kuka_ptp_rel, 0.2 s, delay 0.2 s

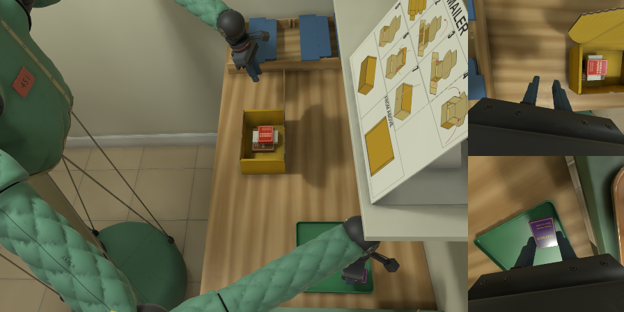R joints 41 38 -45 76 52 -89 45, 863 -388 51, 0 0 -100, -37 -93 1, 41. L joints 49 61 -70 115 56 -66 31, 704 308 146, 30 -13 -94, -39 -92 1, 27. Torso joints 858. Base. Camera 649 -811 1161, -4 61 -79, 99 -8 -12

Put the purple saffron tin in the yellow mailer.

R: PTP_REL {A1 -0.11, A2 0.78, A3 0.05, A4 3.30, A5 0.69, A6 -1.64, A7 1.34}
R: GRIP(34.8)
